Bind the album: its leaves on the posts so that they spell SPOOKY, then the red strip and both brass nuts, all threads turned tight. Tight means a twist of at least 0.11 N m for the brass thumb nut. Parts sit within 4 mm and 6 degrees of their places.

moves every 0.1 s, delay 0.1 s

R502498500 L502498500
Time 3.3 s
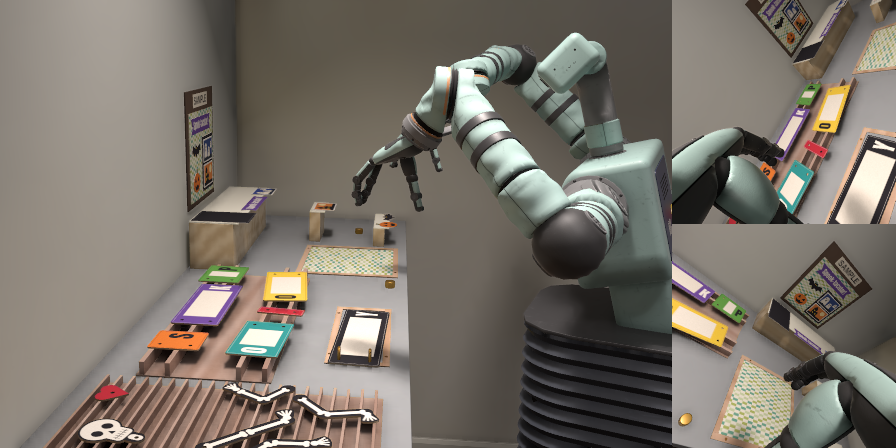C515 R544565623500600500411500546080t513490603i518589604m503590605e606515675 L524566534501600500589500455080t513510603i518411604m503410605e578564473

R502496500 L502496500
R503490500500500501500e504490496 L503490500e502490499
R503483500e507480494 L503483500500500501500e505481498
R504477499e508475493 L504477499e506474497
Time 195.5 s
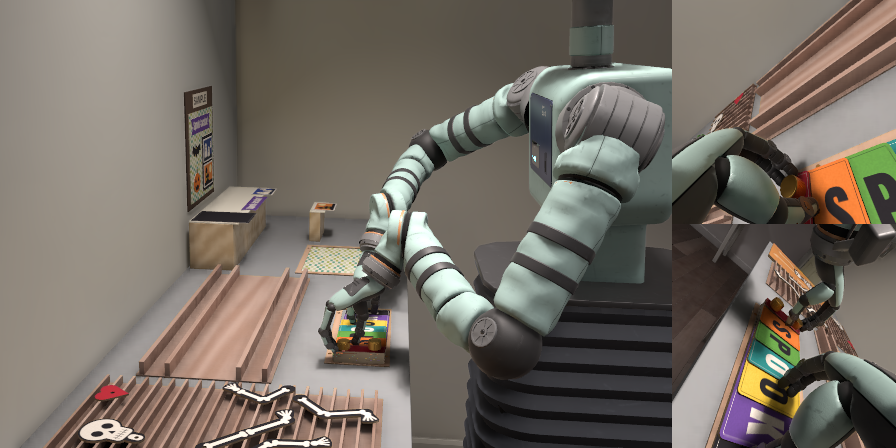C515 R518625564496600494452493412060t513503604i520575605m505576605e555561653 L508622523500600500596500529026t522481605i520444605m504441606e557595464

L500499500500544499500
L500498502501546499500
Rm501502501 L500498504501546499500
Ri500502500m501503501 L501498506501544500500e484459476
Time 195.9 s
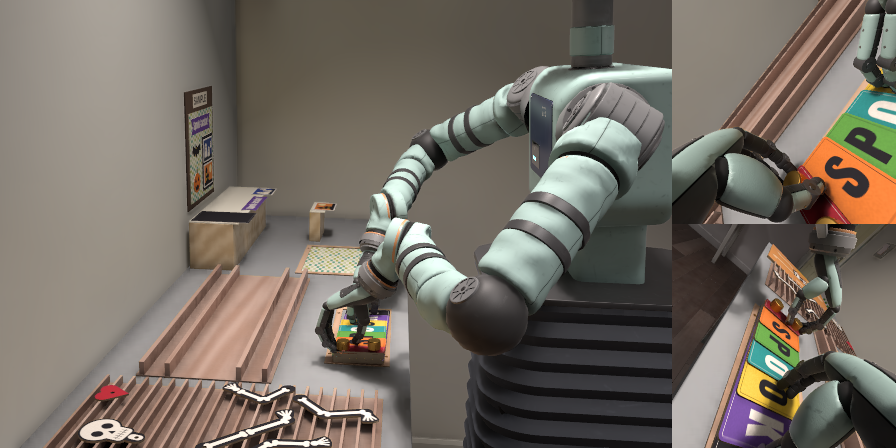C515 R518625564496600494452492412059t513502604i520574606m505574606e555562653 L507622522501600499595499468017t528473603i520441606m502446605e546577444

R502508502 L499500504500540501500t491500500i499505499m502501500
Rt500500501i500502499 L499500501500535500500
Rt500499500 L499500499501531500500
L498500498501528500500i500501500
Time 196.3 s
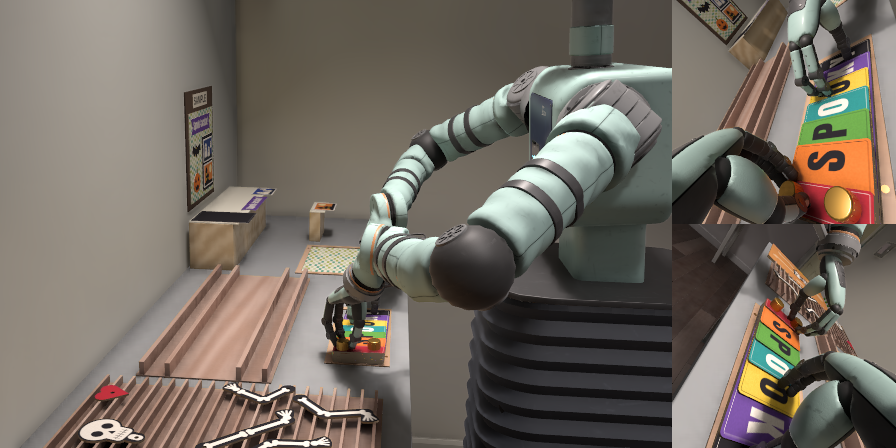C515 R518625564496600494452493412060t513504605i520576605m505576605e555561653 L508622524501600500557499418014t516474603i519447604m505446605e538559436

Rt500498500m501501501 L498500499500526500500
Ri500499500 L499500500500526500500
L499500500500526500500
L498500500500527500500
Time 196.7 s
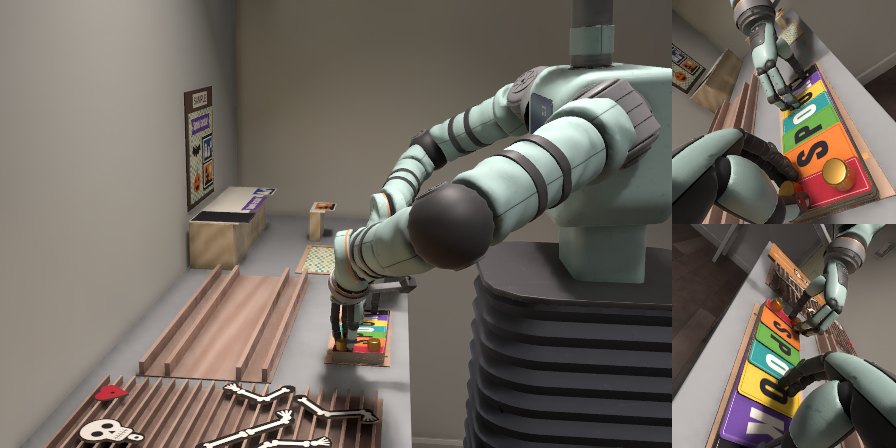C515 R518625564496600494452493412060t513503605i520576605m505576605e555562653 L508622524501600500526500403014t517473603i519448605m505446605e533550437

L498500501500529500500e489494512
L499500502500530500500
Rt500498500 L500500502501532500500
L500499502501535500500
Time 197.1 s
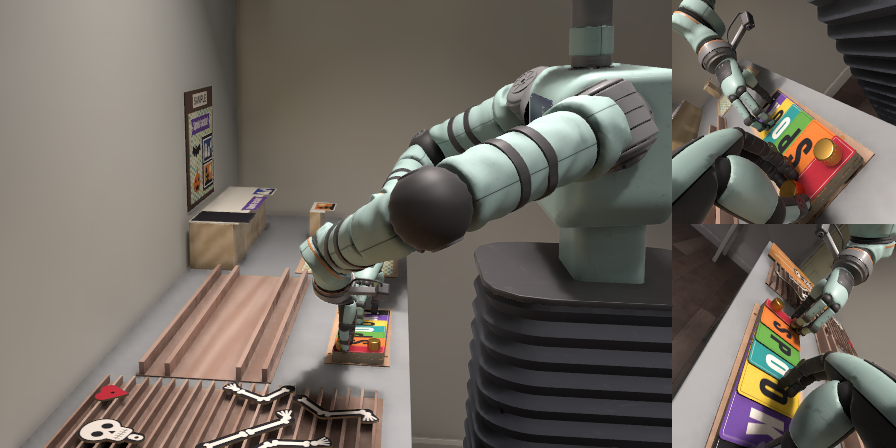C515 R518625564496600494452493412060t513503605i520575605m505575605e555562653 L507622523500600500476500403016t515476604i520447605m505447604e528548443

L500499501500538500500t498496499i500502500m500501500
Ri500501500 L500500501500544500500
L501500501500549500500
Rm500502501 L501501500500551500500
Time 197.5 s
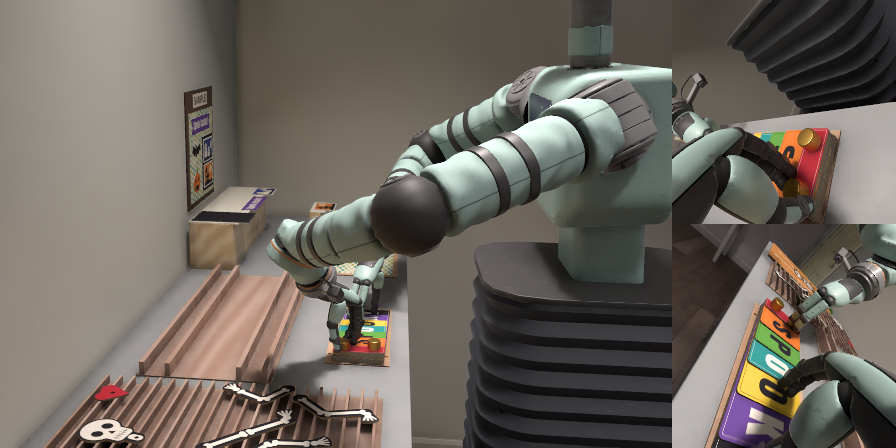C515 R518625564496600494452493412060t513503605i520576605m506576605e555562653 L507622524500600501428501430021t519478604i519441606m505448604e524551451

L501501499499552500500e485498544
L501501497499553501500
Rt499497499 L501501496499554501500
L501501496499555501500
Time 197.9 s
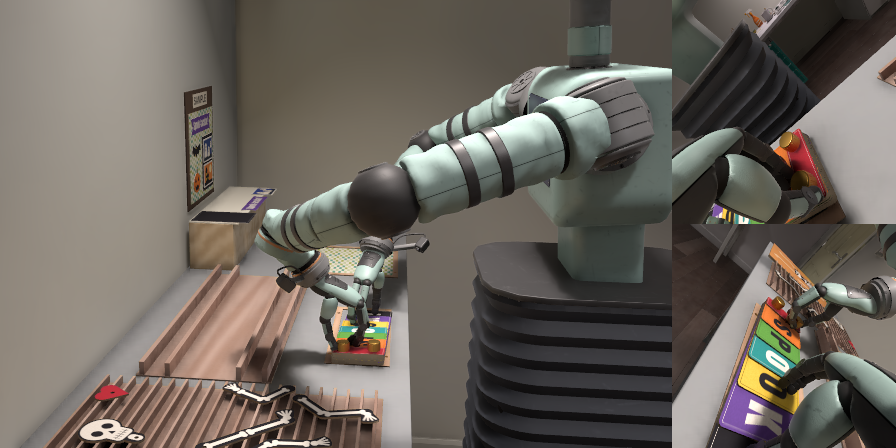C515 R518625564497600494452494412061t514504605i520576605m506580605e555562653 L507622525501600501400501499019t521476604i516440606m505448604e518551468

Ri500499500m499494500 L500501496499554501500
Rm499492501 L499501497499553501500
Rt498497500m499491501 L499501498499552501500
Rt498498500m499491501 L499501498500551501500t500499500m500501500
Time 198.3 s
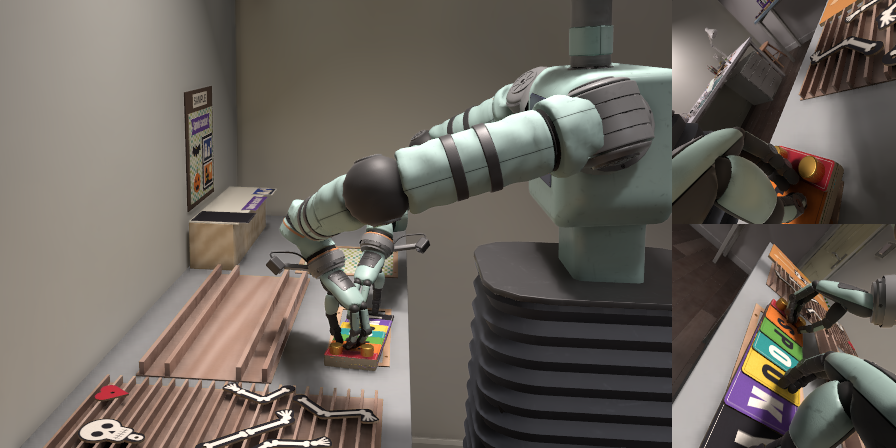C515 R518625564496600494452493412063t514502604i520576605m506581605e555562653 L508622524501600500437500578010t513472603i519451604m505448604e516550482

Rm499491500 L500501499500550501500
Rm499491500 L501501500500545501500i501499500
Rt498499500m500491501 L500501500500537500500t500499500i501500500
Rt498500500m500492501 L499501500500521500500
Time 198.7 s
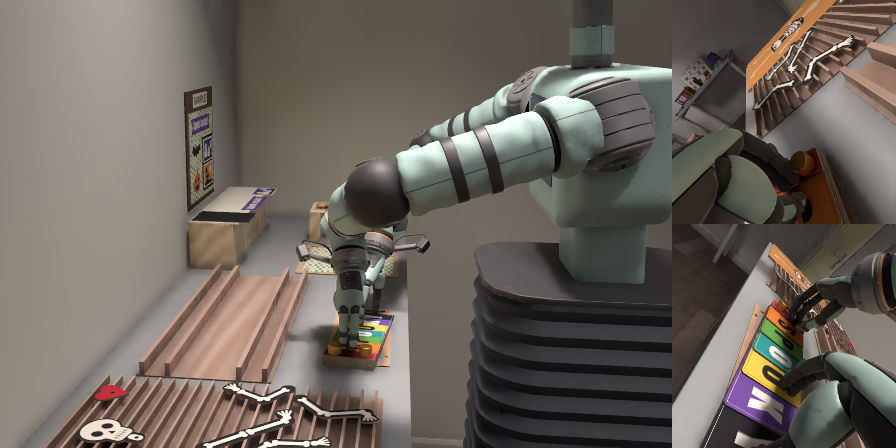C515 R518625564496600494452493412061t514502604i519576605m505577604e555562653 L508622524501600500499500600009t513471603i519450604m505449604e517552482

hold
Lt500499500
R500499500500500500500t498501501 L500499500m500501500
Ri501500501m501492502
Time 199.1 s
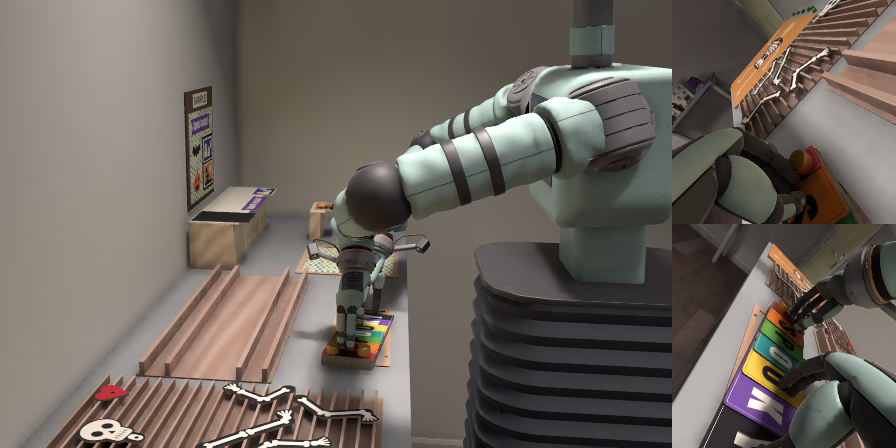C515 R518625564496600494452492413060t512502604i520575605m505574605e555562653 L508622524501600500504500600007t514470603i519451604m505450604e517552481

R500500500
Rt501501500m500497501
Ri500500499m500499500
R501499500 L501497500500499500500t499508501i500491501m500493501
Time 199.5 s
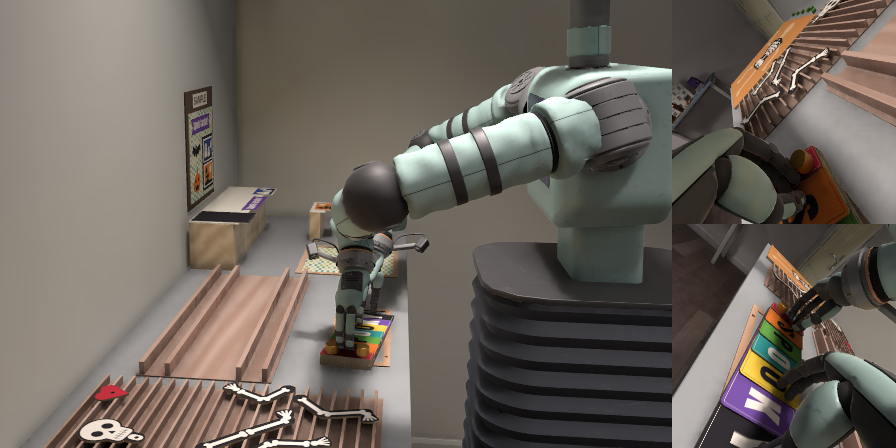C515 R518625564496600493452492413058t512503605i521576606m505571606e555562653 L508622524501600500504500600007t514470603i520451604m505450604e517552481

R501494499m501500500 L503492500500496500500t499513501i501484501m500488501
R502491497501502499500m500501500 L504487499500491500500i500484501
R504495493502506499500m500504499 L502487498500482500500i500493500
R505501490502507499500 L500491498500472499500i500501500
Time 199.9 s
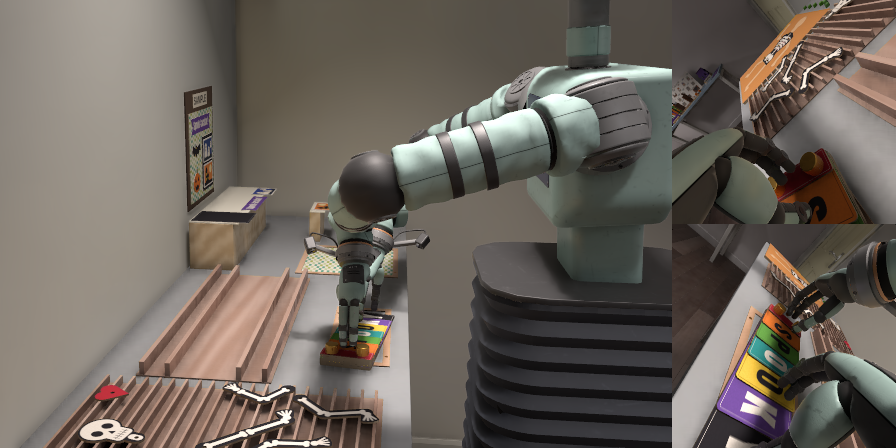C515 R518623563497600495449494414058t513503605i520576605m506573606e555563652 L509618524500600500489500599032t513482604i520435605m505439605e515547482

R503505493501504499500 L498495497500465499500
R502507497m500502500 L496497497500461500500
R501507499 L496499497500460500500
R501506500 L496499497500460500500
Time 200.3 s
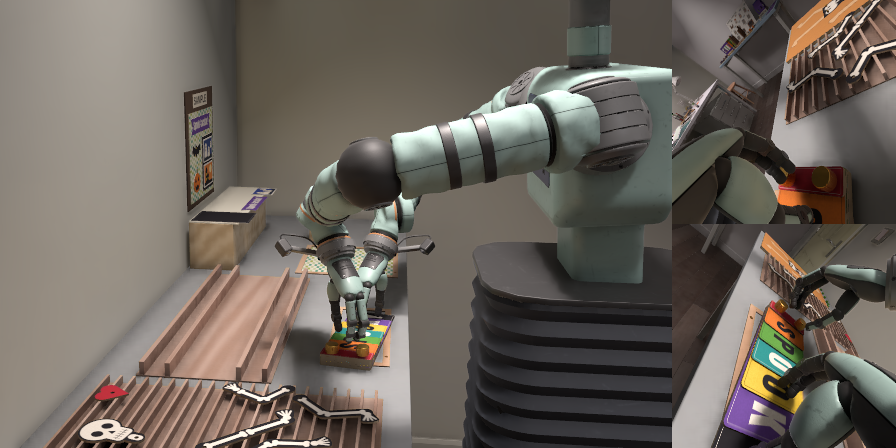C515 R519625561497600496445495416059t513503605i520576605m505574604e555566650 L507617523501600500442500582032t512483604i520438605m505438605e515544481

R501508500 L496499496500460500500
R501509500i499500501 L496499496500460500500
R501510500m500502502 L496500496501460500500
L495500497501460500500
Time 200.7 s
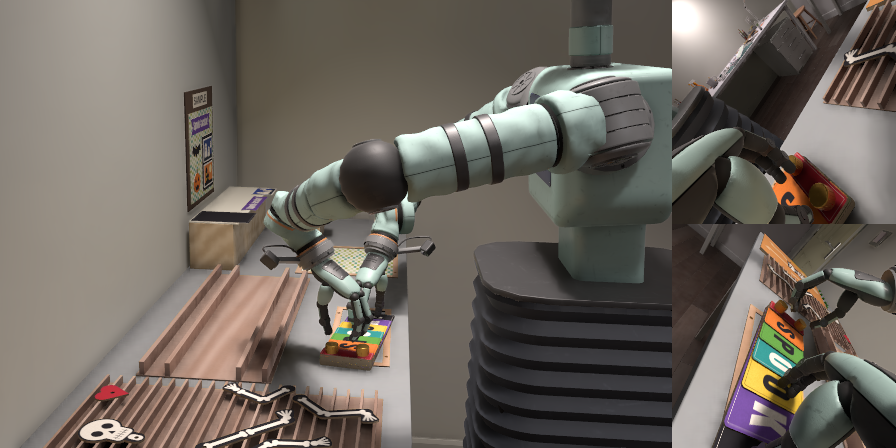C515 R519625561496600495446494416059t513503604i520576605m505574604e556566650 L506617522500600500405500532032t512483604i520438605m505438605e515544475

Rm500503502 L495499497500460499500
L495499496500460499500
L496499496500463500500
Rm500504502 L497499497500469500500
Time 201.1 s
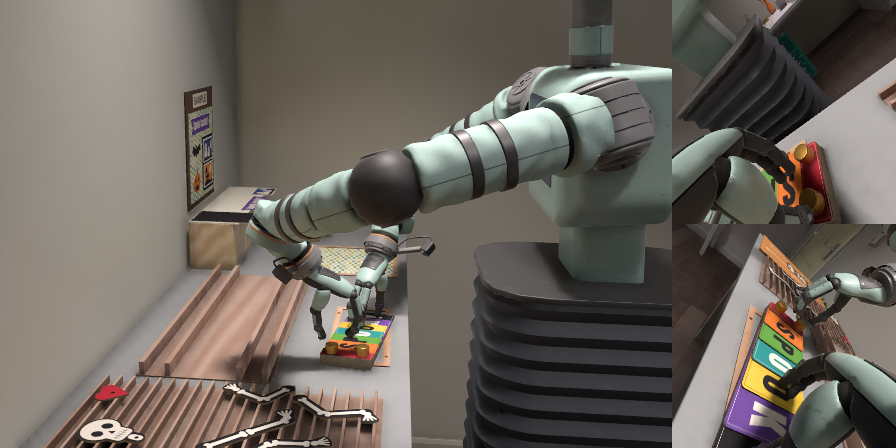C515 R519625561496600494446493416059t513503604i520575606m505574605e556566650 L504617521500600500404500471032t512483604i520438605m505438605e518546464

R501510501 L497499498500477500500
Rm501505502 L498499499501485500500
hold
Ri500500499m501505502 L500499499500499500500
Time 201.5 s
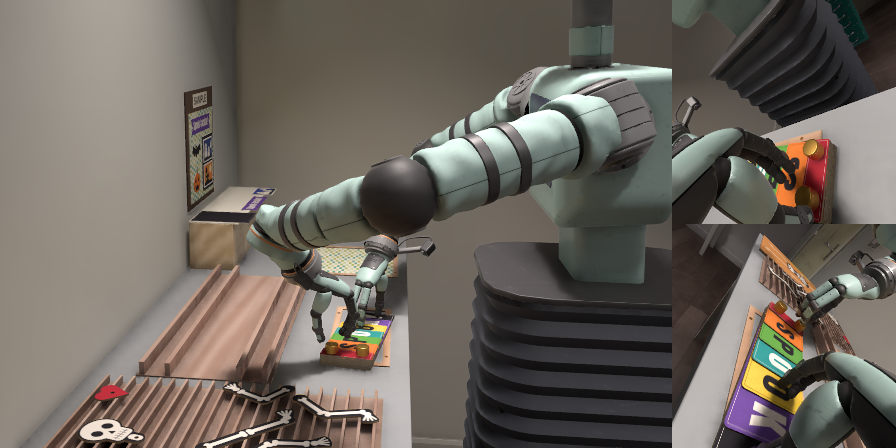C515 R519625561496600494446493416059t513503604i520575606m505574605e556566650 L503617520500600500418500443032t512483604i520438605m505438605e521546455

Rm501506502
hold
hold
L499505501
Rm500507503 L499510501
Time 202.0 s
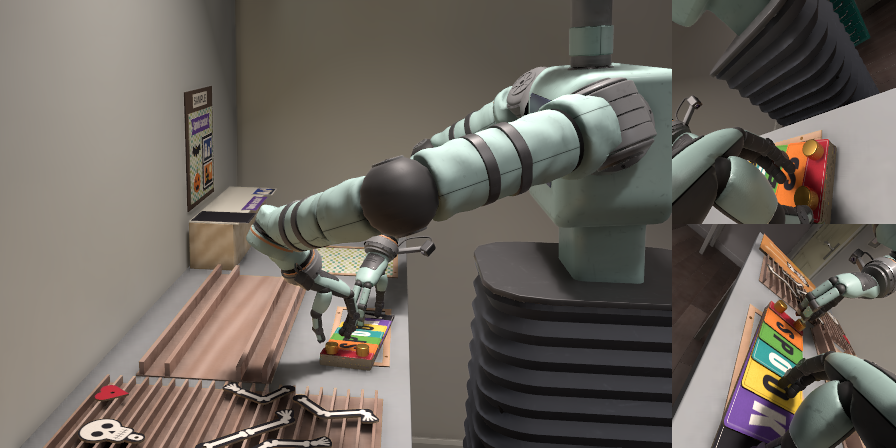C515 R519625561496600495446493416059t513503604i520575605m506574605e556566650 L503617520500600500418500443032t512483604i520438605m505438605e521546455

Ri500500501 L500511500
L500509499
L500505500
Rm500508503
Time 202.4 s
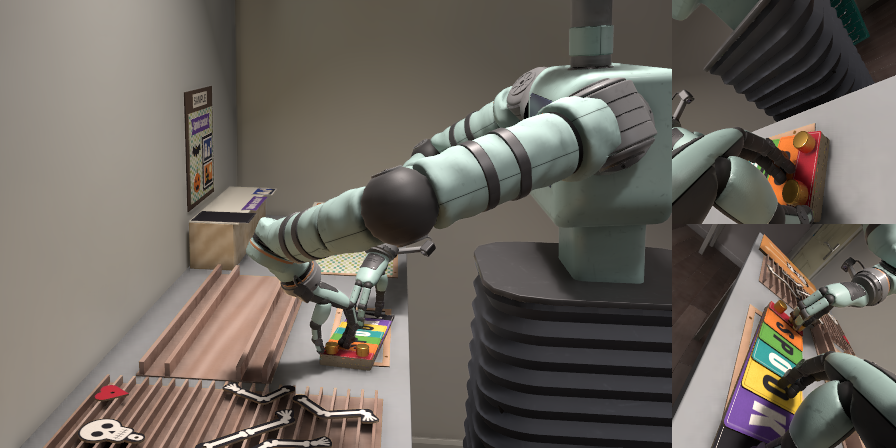C515 R519625561496600494446493416059t513503604i520576606m506574605e556566650 L503622520500600500418500443032t512483604i520438605m505438605e521550456

hold
Rm500509502
hold
Rm500509502
Rm500509502 L499500499
L499500498
Rt499500500i500500499m500510502
Rt499499500
